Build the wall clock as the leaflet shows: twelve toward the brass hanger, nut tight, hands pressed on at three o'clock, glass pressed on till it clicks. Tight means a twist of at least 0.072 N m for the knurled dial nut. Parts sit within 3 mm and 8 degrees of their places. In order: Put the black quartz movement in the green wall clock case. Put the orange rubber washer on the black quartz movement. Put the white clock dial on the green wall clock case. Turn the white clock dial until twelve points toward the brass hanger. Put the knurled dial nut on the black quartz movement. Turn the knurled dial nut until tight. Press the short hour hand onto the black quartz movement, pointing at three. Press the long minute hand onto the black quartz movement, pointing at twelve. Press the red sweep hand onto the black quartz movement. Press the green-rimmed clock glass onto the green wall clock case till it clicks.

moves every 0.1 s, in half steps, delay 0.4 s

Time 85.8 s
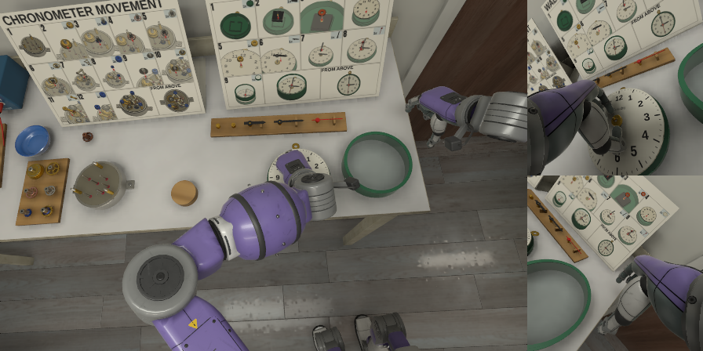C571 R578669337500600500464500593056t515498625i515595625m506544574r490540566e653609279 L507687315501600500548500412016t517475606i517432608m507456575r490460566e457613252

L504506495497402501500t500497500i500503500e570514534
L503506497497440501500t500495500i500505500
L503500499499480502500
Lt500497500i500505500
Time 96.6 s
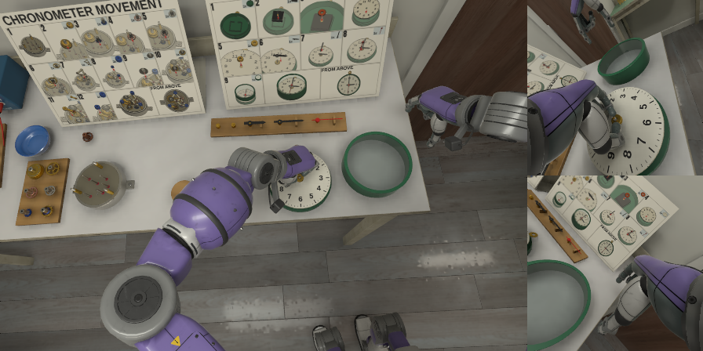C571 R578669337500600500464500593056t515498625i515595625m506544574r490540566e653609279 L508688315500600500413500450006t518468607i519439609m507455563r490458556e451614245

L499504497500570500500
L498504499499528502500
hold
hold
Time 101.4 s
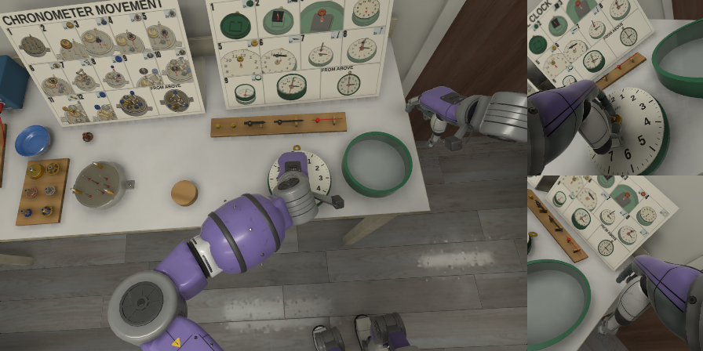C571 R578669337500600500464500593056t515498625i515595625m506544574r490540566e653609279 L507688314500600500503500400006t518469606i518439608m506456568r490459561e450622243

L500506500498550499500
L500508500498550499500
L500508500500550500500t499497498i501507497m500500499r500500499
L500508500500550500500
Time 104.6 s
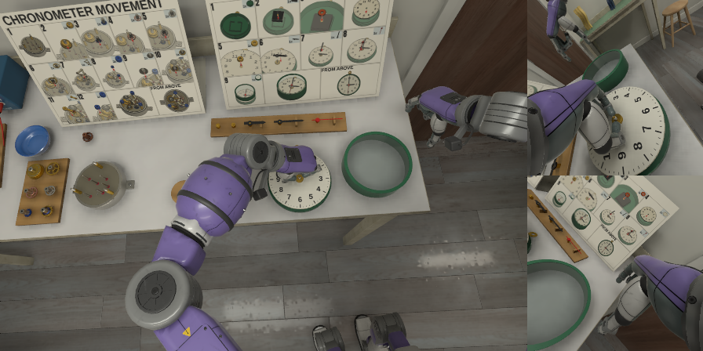C571 R578669337500600500464500593056t515498625i515595625m506544574r490540566e653609279 L508688315500600500402500478006t519468606i518439608m506455563r490457556e454625247

hold
hold
L499502497500492500500
L499506497500486500500t498496498i502509496
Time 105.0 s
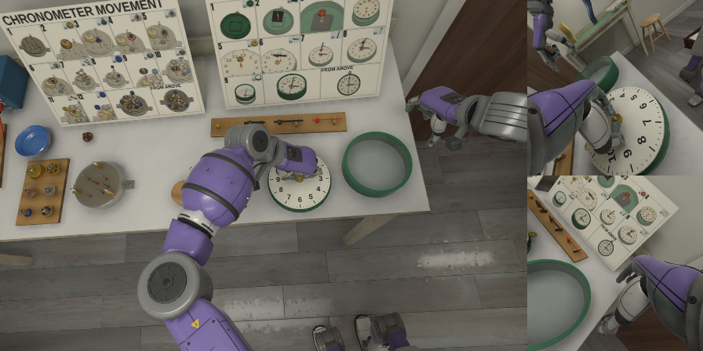C571 R578669337500600500464500593056t515498625i515595625m506544574r490540566e653609279 L509688315500600500400500498006t519468606i518439608m506455563r490457556e458627251

L498506495500490500500t500499499i501503498
Lt501501500i500499500
L499506497t501502500
Lt501503500i500498500
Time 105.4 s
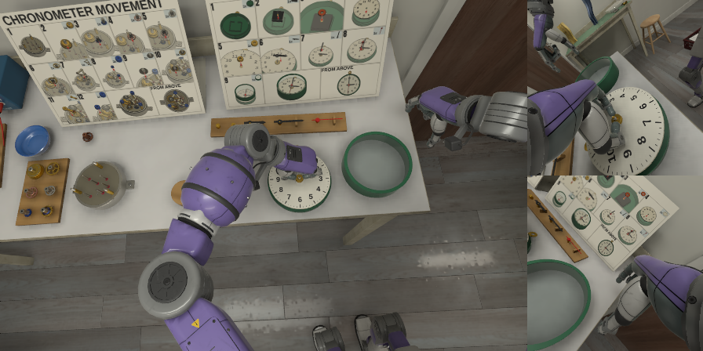C571 R578669337500600500464500593056t515498625i515595625m506544574r490540566e653609279 L509688314500600499400500494006t518468606i518439608m506455563r490457556e458627251

Lt500503501i499498500
Lt499506501i499493500m500500502r500501502
Li499492500m500501505r500501505
Li499492500m500500506r500501505
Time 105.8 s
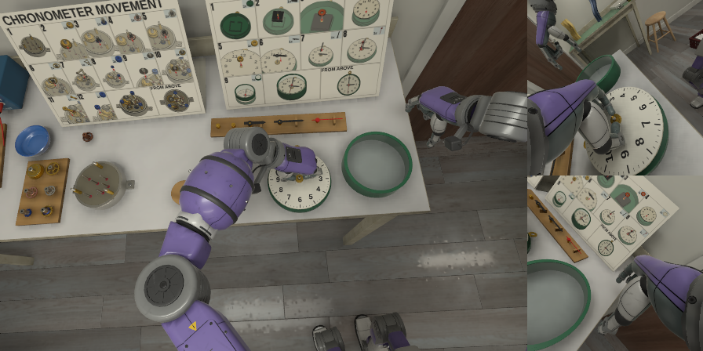C571 R578669337500600500464500593056t515498625i515595625m506544574r490540566e653609279 L509689314500600499400500492008t518469605i518437608m506455563r490457556e457627250

Lm500500506r500501506
Li499497500m500500505r500501505
Lm500501505r500501504
Li500499500
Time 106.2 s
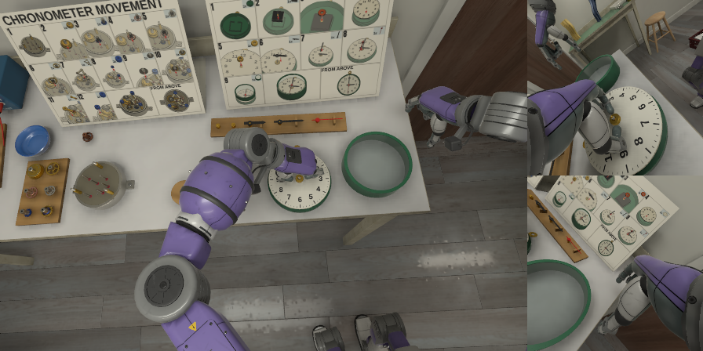C571 R578669337500600500464500593056t515498625i515595625m506544574r490540566e653609279 L508689314500600499400500492016t518475606i517431607m506456567r490458559e457627249

Lt499500500i500500501
Li500501501
Li500502501r500500501
L500500500
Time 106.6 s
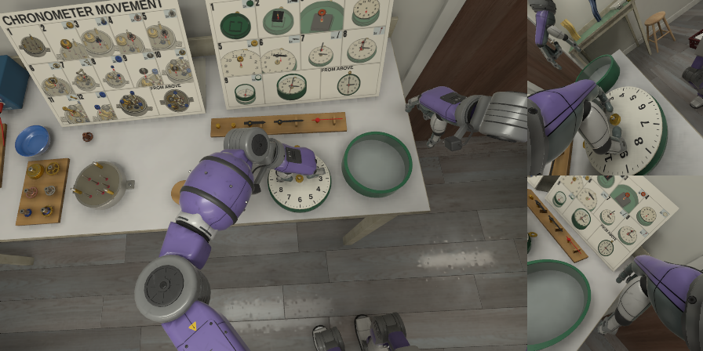C571 R578669337500600500464500593056t515498625i515595625m506544574r490540566e653609279 L508689314500600499400500492019t518475606i517427607m506456573r490459565e457627249

L500496500i500502500
L498474499500498500500
L497448503500494500500t500501500
L484438515500478500500t501500500i500501500
L470440528500460500500t500501500e481462485
L458444538500446500500t500498499i500503499m500500499r500500499e478460481
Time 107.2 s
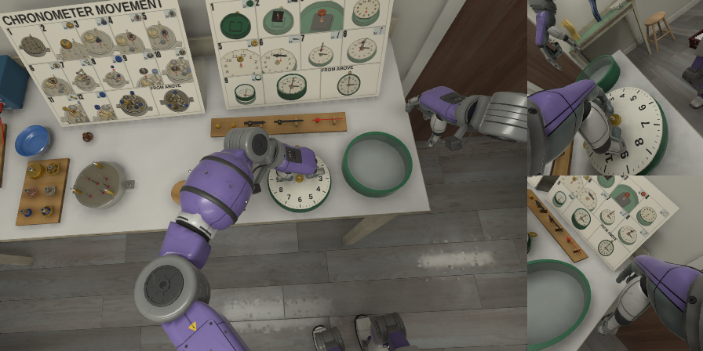C571 R578669337500600500464500593056t515498625i515595625m506544574r490540566e653609279 L509688314500600499400500492017t517476606i517430608m506456574r490459566e457627249

L452454542500438500500t499500500i500501500m499500500r500501500e479464479
L449468545502438501500t500499500m500500501
L445478549502440501500t500501500m500500501
L440490554500438500500t500499500
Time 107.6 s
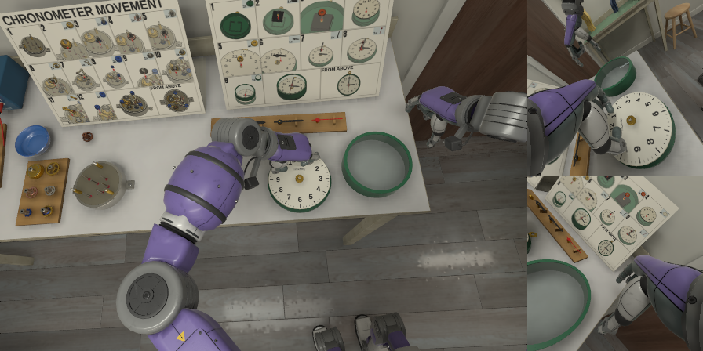C571 R578669337500600500464500593056t515498625i515595625m506544574r490540566e653609279 L504675318500600499404500471017t517476606i517431608m506456574r490459566e454621247

L439496556500436500500t501500500
L439500556502438501500t500499501r500499500e508484510
L440500559502438501500e515480516
L453502564502436501500t500498499i501503499m500500499r500500499e528482530
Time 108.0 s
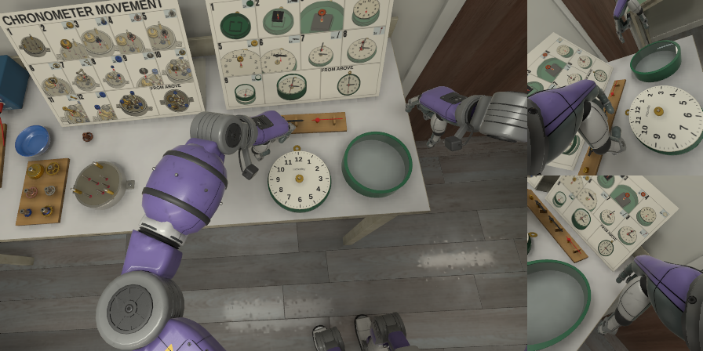C571 R578669337500600500464500593056t515498625i515595625m506544574r490540566e653609279 L493669328500600499427499431016t517475606i517432608m506457575r490460566e450615244

L469506567502438501500t500500499i500501500r499500500e540488542
L483520561502442501500t500498499i500503499r500500499e544496542
L495538546501446503500t500501500i499500500r500500501e545504540
L500552533499448502500t500500501m500500501e545512536
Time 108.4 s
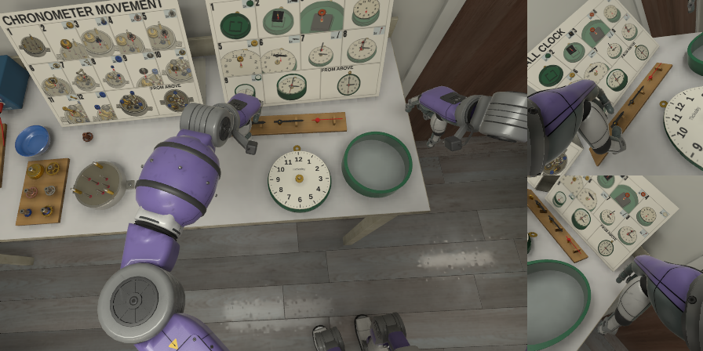C571 R578669337500600500464500593056t515498625i515595625m506544574r490540566e653609279 L480669340500600499466499406015t517474607i517432608m506457575r490460566e452612246

L501558522500452500500e541518532
L500540513502470501500e527512519
Lr500500499
hold
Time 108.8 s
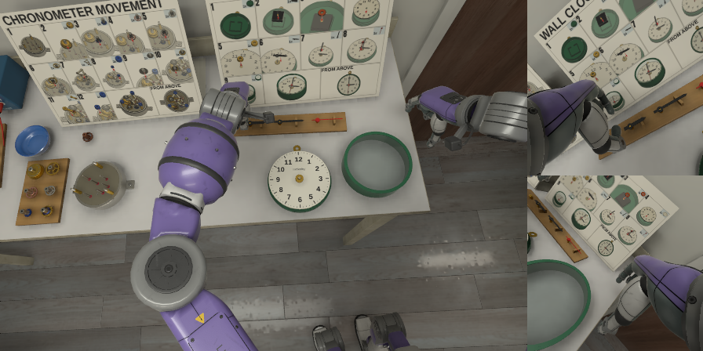C571 R578669337500600500464500593056t515498625i515595625m506544574r490540566e653609279 L477674352500600499508499400013t517474606i517434607m506457574r490460566e461611255

hold
hold
hold
L500518500
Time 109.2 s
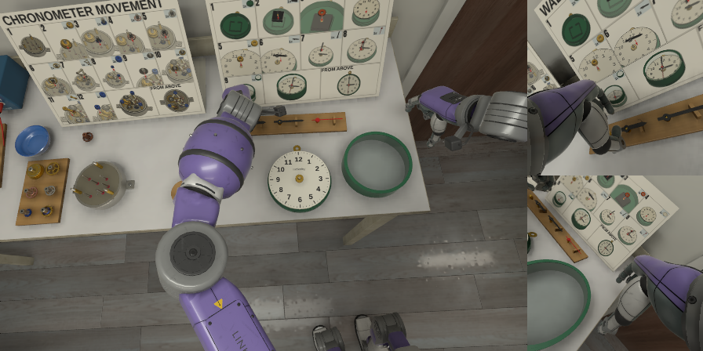C571 R578669337500600500464500593056t515498625i515595625m506544574r490540566e653609279 L476680354500600500526500403014t517474607i517433608m506457574r490460566e467613259

L501532498
L503536499
L500530500
L500530500
L500524500
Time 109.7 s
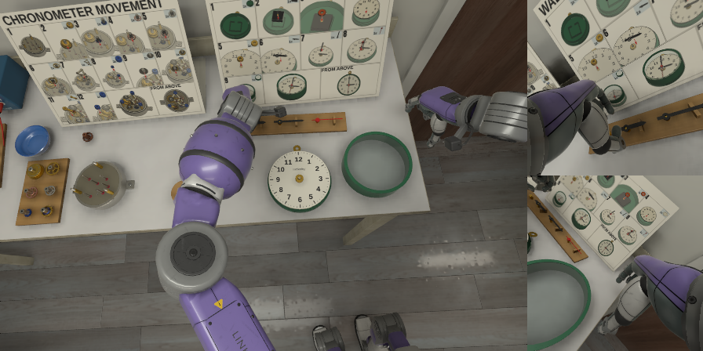C571 R578669337500600500464500593056t515498625i515595625m506544574r490540566e653609279 L476681354500600500525500403014t517474607i517433608m506457574r490460566e467614259

L500516500
L500506500
hold
Lt500497500i500503500
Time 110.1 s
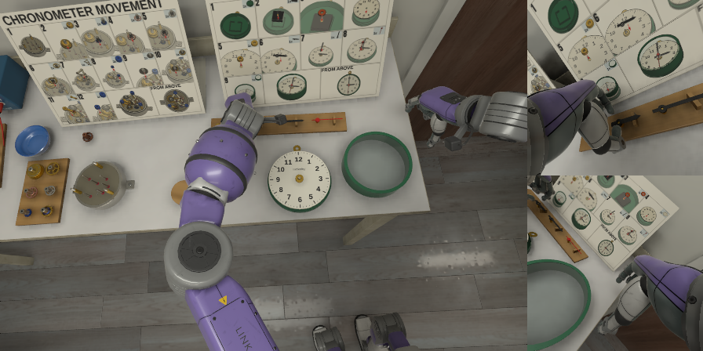C571 R578669337500600500464500593056t515498625i515595625m506544574r490540566e653609279 L477689354500600500525500403014t517474607i517433608m506457574r490460566e468618260

Lt501495499i501505500
hold
Lt500497500i500505500
Li500505500
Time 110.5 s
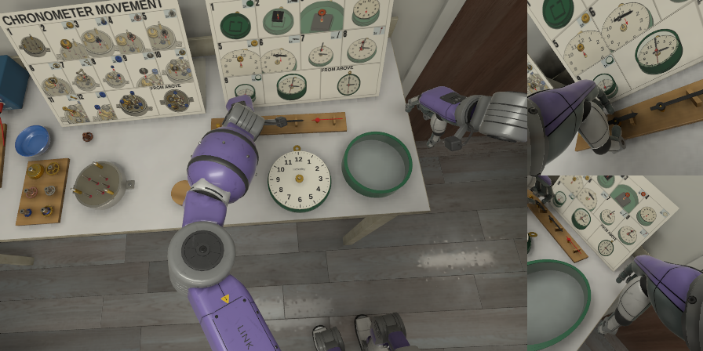C571 R578669337500600500464500593056t515498625i515595625m506544574r490540566e653609279 L477691354500600500525500403014t517474607i517433608m506457574r490460566e469619260

Lt500498500i500505500
Lt500498500i501505500
Lt500497500i500505500
Lt500497500i501505500
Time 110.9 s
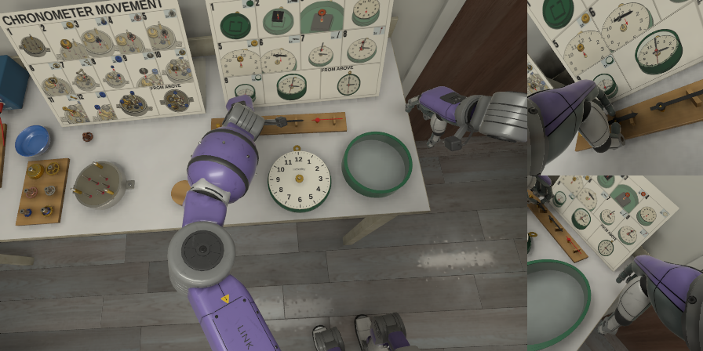C571 R578669337500600500464500593056t515498625i515595625m506544574r490540566e653609279 L477691354500600500525500403006t518469606i518439608m506457574r490460566e469619260

Lt500500499i500501499
Lt501497497i501503497m500500498r500500499
Lt501494496i501505496m500500497r500500497
L500500500t501494497m500500497
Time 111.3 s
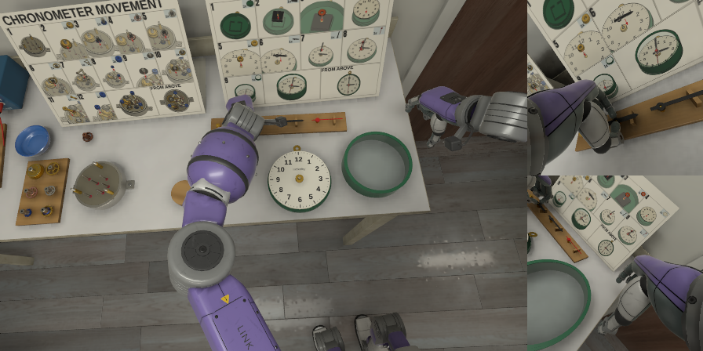C571 R578669337500600500464500593056t515498625i515595625m506544574r490540566e653609279 L477690354500600500525500403002t517467607i518443609m506457574r490460566e469619260

L500494500i501507497m500500497r500500497
L500482500m500500497r500500497
L500456500m500500497
L500440500m500500497r500500497e492464499
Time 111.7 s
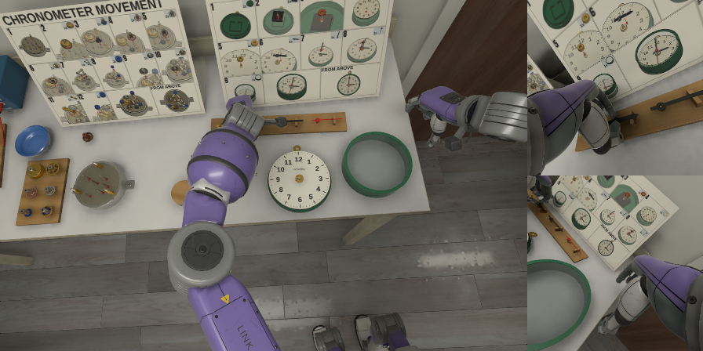C571 R578669337500600500464500593056t515498625i515595625m506544574r490540566e653609279 L477690354500600500525500403001t517466606i519443608m506457572r490460564e469619260

L500458500
L500484500t501494497m500500497r500499497
hold
Lm500500497r500499498
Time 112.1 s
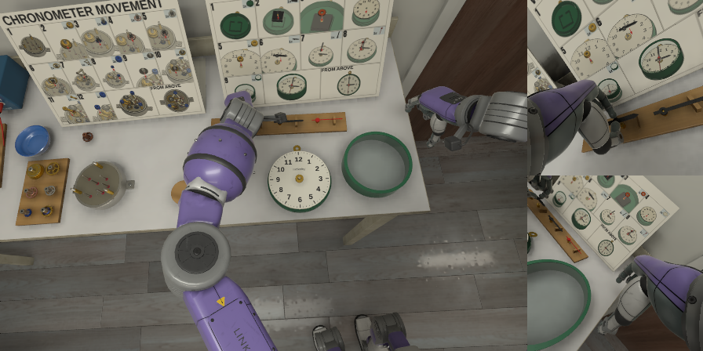C571 R578669337500600500464500593056t515498625i515595625m506544574r490540566e653609279 L477684354500600500525500403001t518466606i518443608m506457569r490460560e467617260

L501492498
L501458483
L503426464m500499499r500499499
L511438437498500499500e452446456
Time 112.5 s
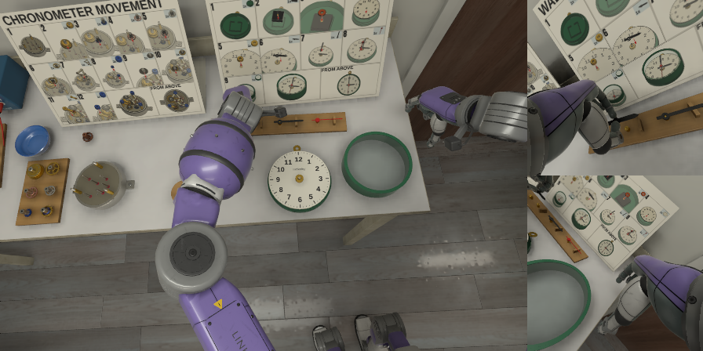C571 R578669337500600500464500593056t515498625i515595625m506544574r490540566e653609279 L477681354500600500525500403001t518466607i518443608m506456565r490459557e467613259

L525470417
L549492412
L571498416
L582504421e489484486
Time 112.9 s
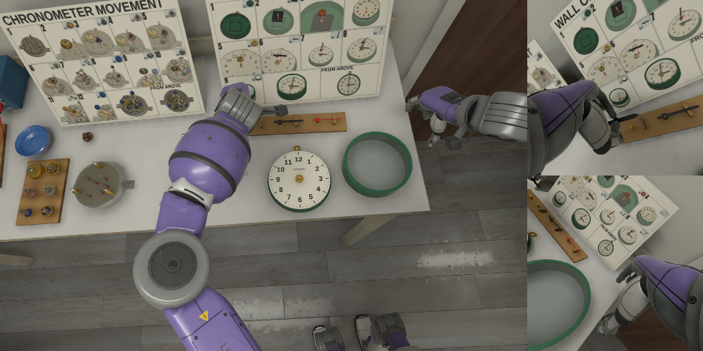C571 R578669337500600500464500593056t515498625i515595625m506544574r490540566e653609279 L477670349500600501525501403002t518466607i518443608m506456563r490458556e463608256

L583510424e498488495
L577528427e505498504
L570546433e509514513
L554556448e509524515
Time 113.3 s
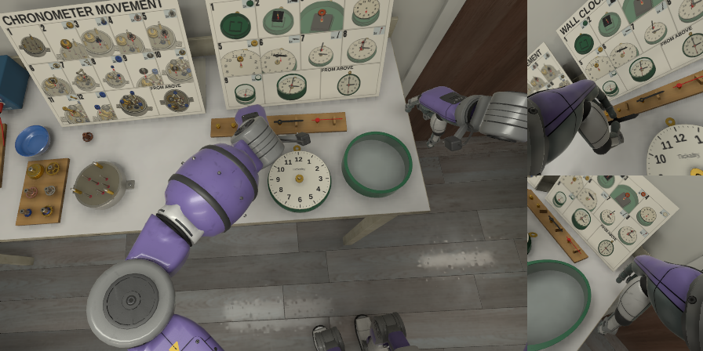C571 R578669337500600500464500593056t515498625i515595625m506544574r490540566e653609279 L489668331500600500525500403002t518466607i518443608m506456563r490458556e454601247

L537556466e509526515
L522538481
hold
hold
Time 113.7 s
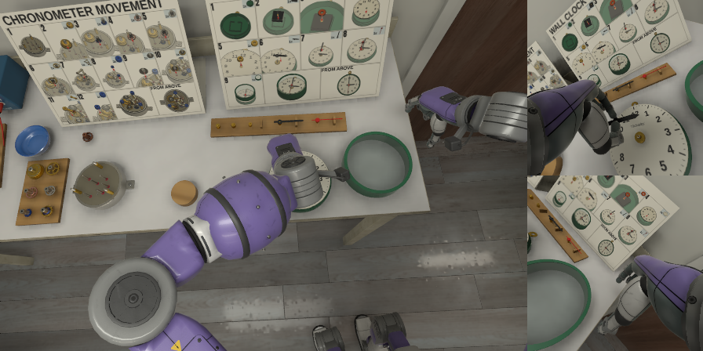C571 R578669337500600500464500593056t515498625i515595625m506544574r490540566e653609279 L504675317500600500525500403002t518466607i518443608m506456563r490458556e454601247

hold
L497502501
L497508501500498500500
L497512501
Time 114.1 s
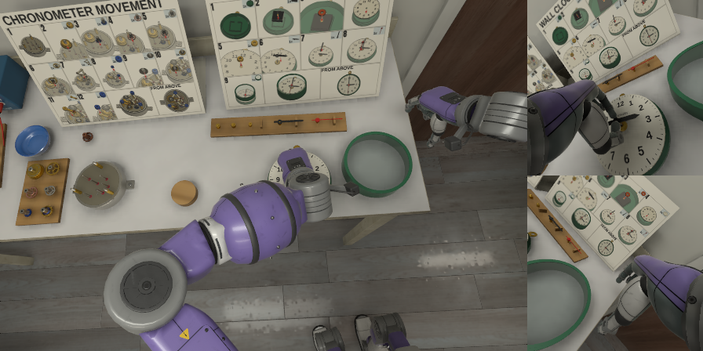C571 R578669337500600500464500593056t515498625i515595625m506544574r490540566e653608279 L508682313500600500525500403002t518466607i518443608m506456563r490458556e456605249

L500512500
L500512500
L500512500
L500512500
L500512500
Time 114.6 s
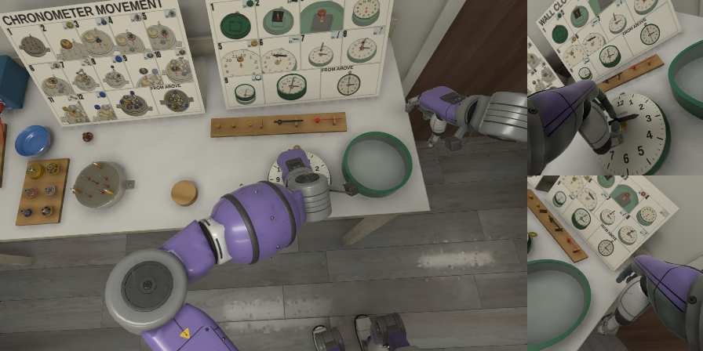C571 R578669337500600500464500593056t515498625i515595625m506544574r490540566e653608279 L508683313500600500526500403002t518466607i518443608m506456563r490458556e456606250

L500510500
hold
hold
Lt500495497i501505497r500499500
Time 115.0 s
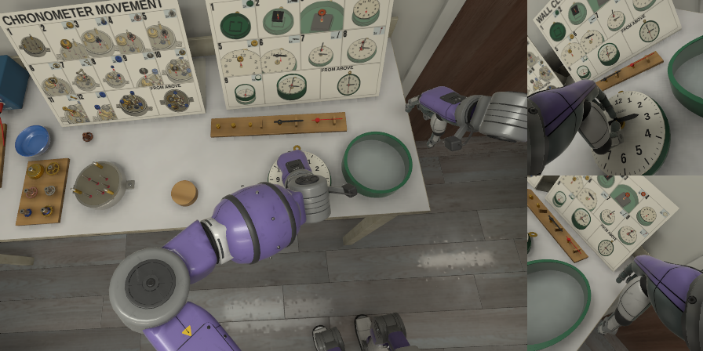C571 R578669337500600500464500593056t515498625i515595625m506544574r490540566e653608279 L508685313500600500526500403002t518466607i518443608m506456563r490458556e456607250

Lt500498499i500502499r500499500
Lt500501500i500499500r500501500
Lt500502500r500501500
Lt500503500i500498500
Lt500503500i499497500
Lt500505500i499492500m500500502r500500502
Lt500505501i499492500m500501506r500501505
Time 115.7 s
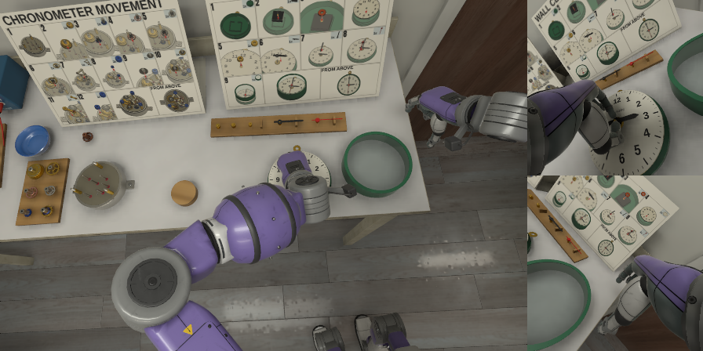C571 R578669337500600500464500593056t515498625i515595625m506544574r490540566e653608279 L508686313500600500526500403002t518467607i518443608m506456563r490458556e456608250

Lt499503500m500502507r500501505
Lm500501507r500501506
Lm500500505r500501505
Lr500501504
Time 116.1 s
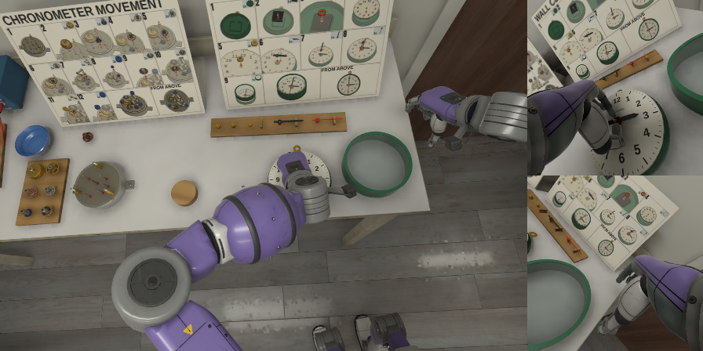C571 R578669337500600500464500593056t515498625i515595625m506544574r490540566e653608279 L508686313500600500526500403010t518472607i518437608m506456564r490458557e456608250

L499494502m500499502
L499470506r500500501
L496444518r500500501e500464496
L487430543e508460501
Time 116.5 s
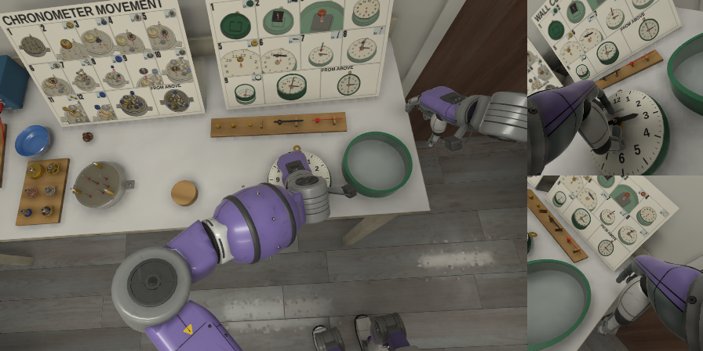C571 R578669337500600500464500593056t515498625i515595625m506544574r490540566e653608279 L508686313500600500526500403013t517474607i517433608m506457573r490460564e456608250

L482430569e517464510
L478448587e525480518
L473468598e533494528
L474494591
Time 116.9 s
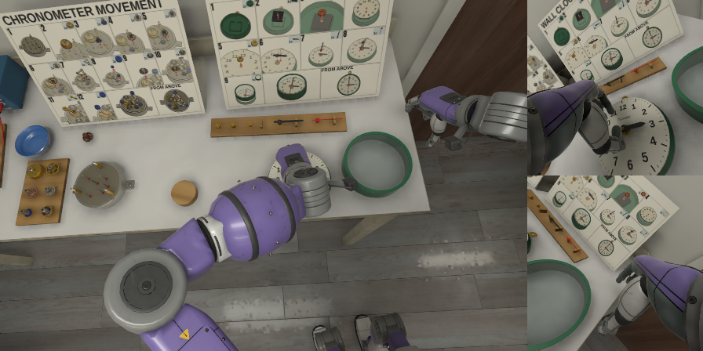C571 R578669337500600500464500593056t515498625i515595625m506544574r490540566e653608279 L507678316500600500526500403014t517474607i517433608m506456574r490460566e456605250

L477512584
L480530572
L482542558
L486548551
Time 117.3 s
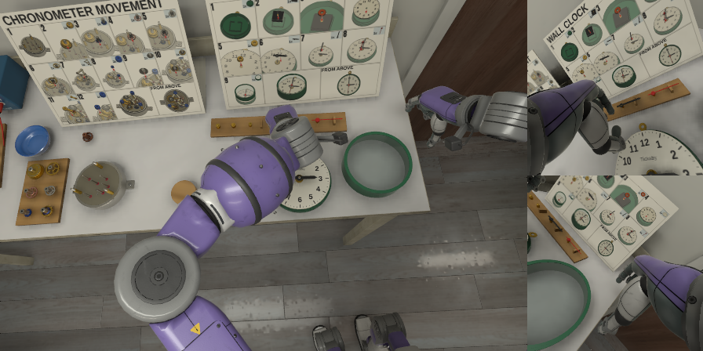C571 R578669337500600500464500593056t515498625i515595625m506544574r490540566e653609279 L502669335500600499526499403014t517474607i517433608m506456574r490460566e461600253

L486546544
L492530527
L498514510
L500504500502502501500
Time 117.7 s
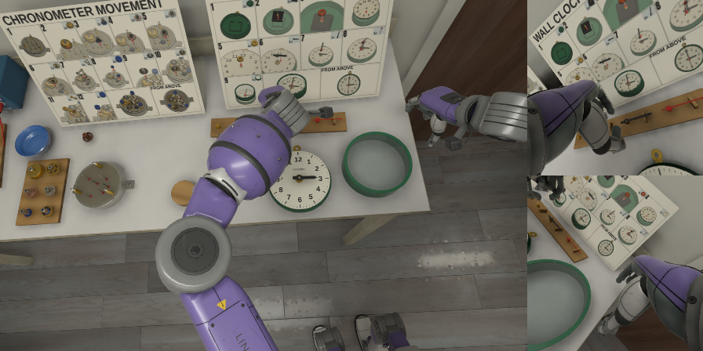C571 R578669337500600500464500593056t515498625i515595625m506544574r490540566e653609279 L498675350501600499526499403014t517474607i517433608m506456574r490460566e469607260

hold
hold
L500516500e504502502
L500532500e507510503
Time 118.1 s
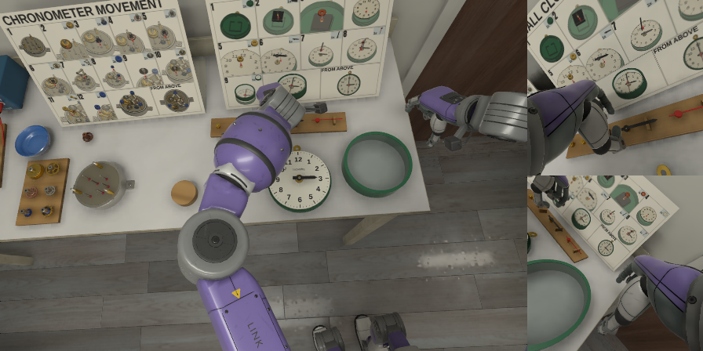C571 R578669337500600500464500593056t515498625i515595625m506544574r490540566e653609279 L497680355500600499526499403014t517474607i517433608m506456574r490460566e474612264

L502536501
L500532500
L501530498
L500524500
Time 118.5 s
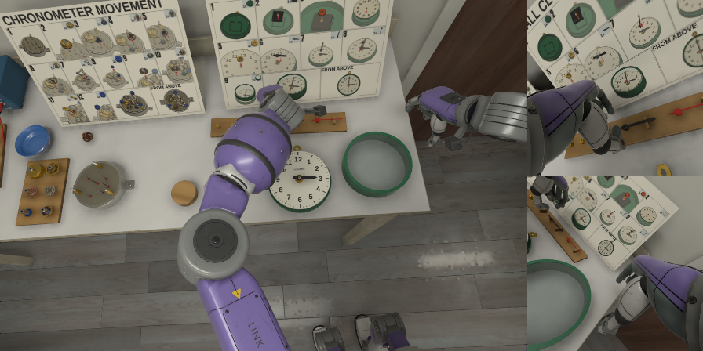C571 R578669337500600500464500593056t515498625i515595625m506544574r490540566e653609279 L496682354500600500525500403014t517474607i517433608m506456574r490460566e474613264

L500516500
hold
hold
Lt501497500i501503500
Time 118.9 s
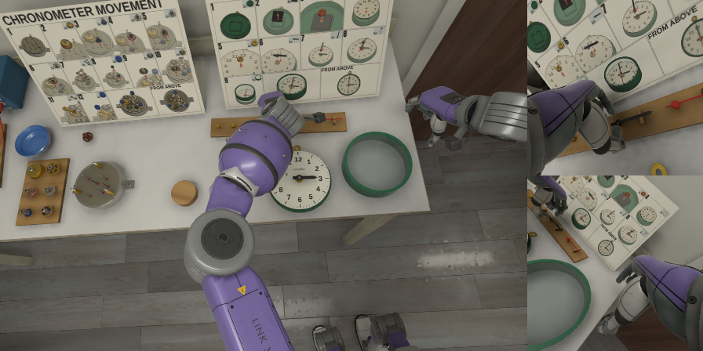C571 R578669337500600500464500593056t515498625i515595625m506544574r490540566e653609279 L497689354500600500525500403014t517474607i517433608m506456574r490460566e475616264

Lt501495500i501505500
Li501505500
Lt500497500i500505500
Lt500498500i500505500
Lt500498500i500505500
Lt500498500i501506500
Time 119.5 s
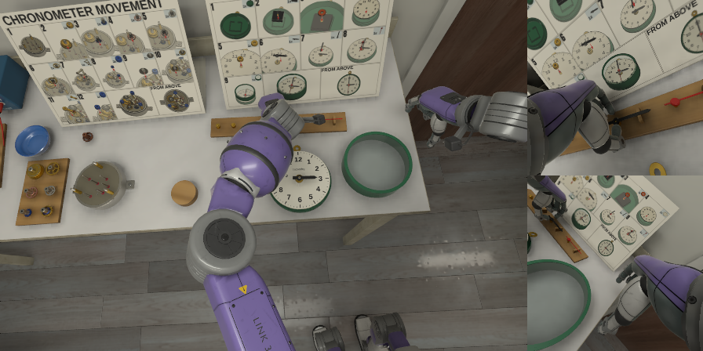C571 R578669337500600500464500593056t515498625i515595625m506544574r490540566e653609279 L497690354500600500525500403010t517471607i518436608m506456574r490460566e476618264

Lt500497500i501506500
Lt500496500i501506500
Lt500499498i500502498
Lt501497497i501504496m500500498r500499498
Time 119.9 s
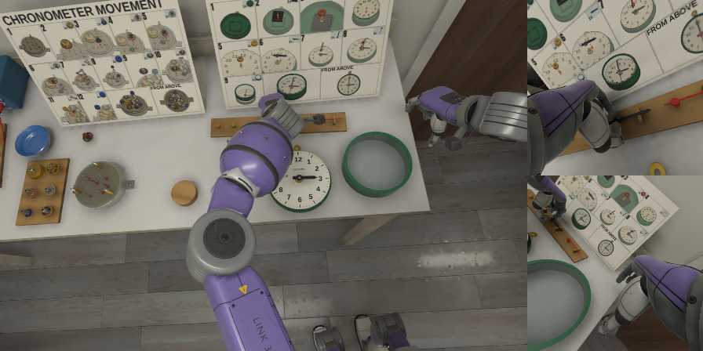C571 R578669337500600500464500593056t515498625i515595625m506544574r490540566e653609279 L497690354500600500525500403003t518468607i518442608m506456574r490460566e476618264

Lt501495496m500500497r500500497
Lt501494497i501506497m500500497
L500494500t501494497i501507497m500500497r500500497
L500482500i501508496m500500497r500500497
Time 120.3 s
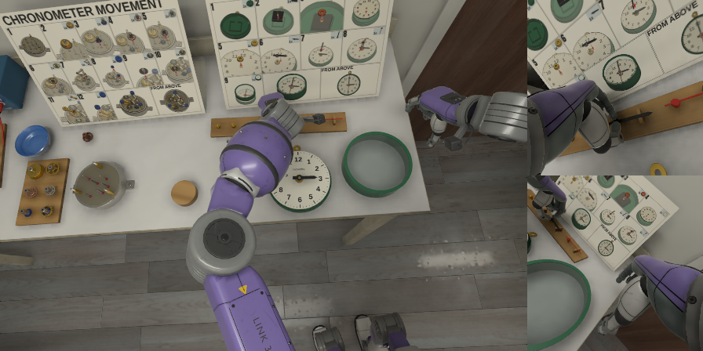C571 R578669337500600500464500593056t515498625i515595625m506544574r490540566e653609279 L497690355500600500525500403001t517467608i519445610m506456574r490460566e476617264

L500456500m500500497
L500440500t500493497m500500497r500500497
L500458500
L500486500m500500497r500499497
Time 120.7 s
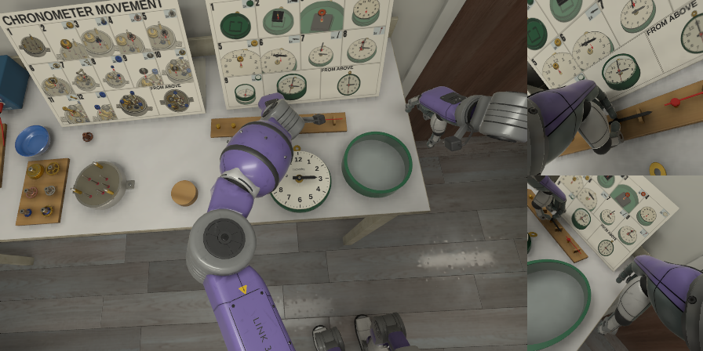C571 R578669337500600500464500593056t515498625i515595625m506544574r490540566e653609279 L497690354500600500525500403001t518466607i519444609m506456571r490460563e476617264

hold
Lt501493496m500500497r500499498
L502496496500496500500
L505478478500472500500e499470497
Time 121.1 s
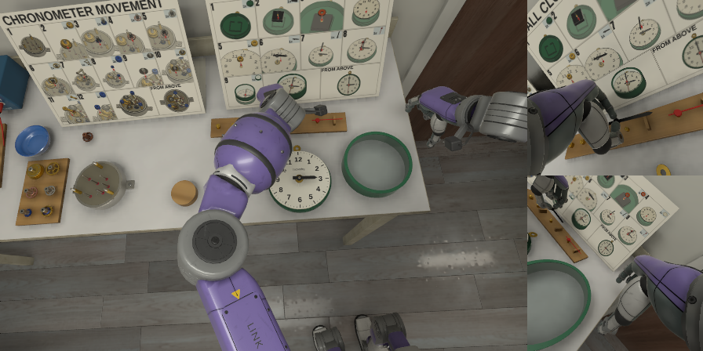C571 R578669337500600500464500593056t515498625i515595625m506544574r490540566e653609279 L497681354500600500525500403001t517467607i519445609m507456567r490460559e474613263

L510460458500448500500m500499499r500499499e503452499
L515454448500436500500e509452500
L515460443498434499500e517462506
L517468439497432501500
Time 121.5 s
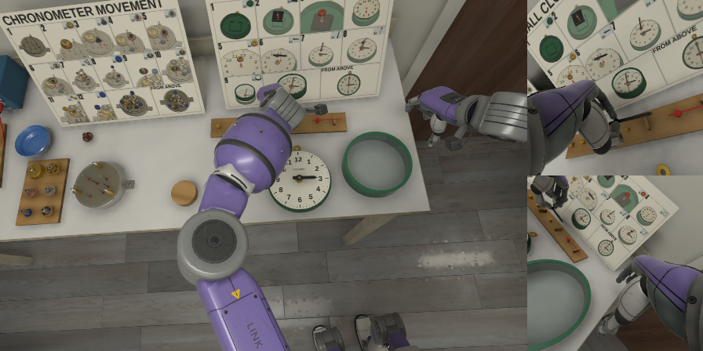C571 R578669337500600500464500593056t515498625i515595625m506544574r490540566e653609279 L497680354500600500526500403001t518467607i519445609m507456564r490458557e474612263

L518480436497434501500
L520490432499432502500
L519500430498434499500e522496510
L518512431498432499500e525502512
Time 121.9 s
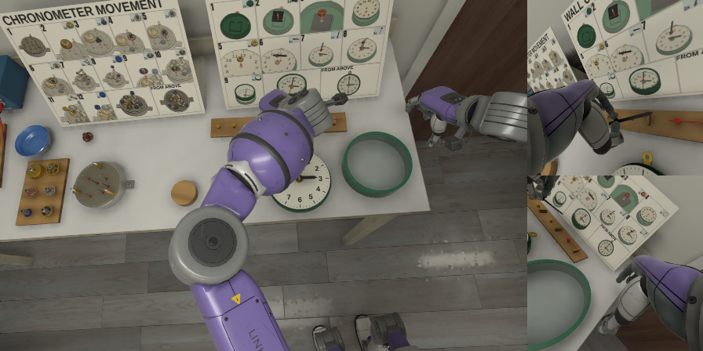C571 R578669337500600500464500593056t515498625i515595625m506544574r490540566e653609279 L500671344501600500564500423002t518467607i519445609m507455563r490458556e475603263

L516522435497434501500
L517534438497432501500
L516544441497434501500
L513548453498446499500
